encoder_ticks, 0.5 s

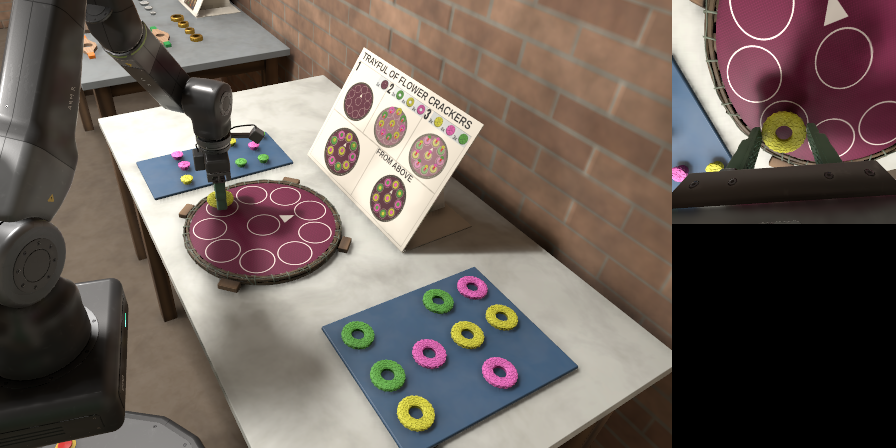R joints -57 46 96 0 39 57, 364 351 47, 0 0 -100, 0 -100 0, 57. Torso joints 465. Base. Camera 331 -606 739, 23 74 -63, 96 -26 4
1397,2568,3135,2048,2489,2698,57,465,0,0,2048

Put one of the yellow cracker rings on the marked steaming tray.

1400,2595,3135,2048,2463,2695,73,465,0,0,2048
